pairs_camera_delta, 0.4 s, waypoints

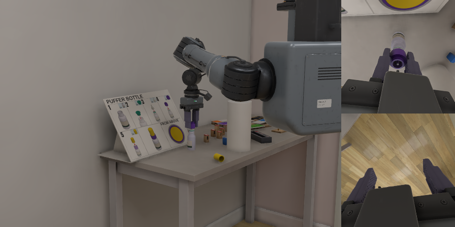R 695 -205 2019, 0 98 17, 94 -6 34, 94. L 91 49 2004, 0 98 18, 78 -11 62, 32. Base. Camera 510, 0 -98 -17

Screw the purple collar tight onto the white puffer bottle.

R: position x=+0 y=+0 z=+0 | L: position x=+0 y=+7 z=+1 rotation rx=-0.4 ry=+0.0 rz=+0.0 grip=-4 | base forward=+0 left=+0 turn_left=+0.0
